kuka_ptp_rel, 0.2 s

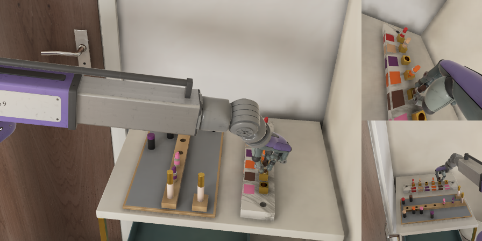R joints -24 82 230 26 -53 -46, 740 386 885, 0 0 -100, 51 86 0, 9, tips 15 33 121, 25 59 122, 8 56 122, -8 29 64, -17 31 57. Torso joints 690. Base. Camera 874 -530 1619, -31 77 -55, 93 37 0

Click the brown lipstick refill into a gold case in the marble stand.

PTP_REL {A1 -0.01, A2 0.30, A3 -0.3, A4 -0.11, A5 -0.26, A6 0.18}
GRIP(9.9)
SET_thumb({thumb_x 0.6, thumb_y -0.9, thumb_z 0.3})
SET_index({index_x 0.3, index_y 1.2, index_z 0.2})
SET_middle({middle_x 0.4, middle_y 1.3, middle_z 0.0})
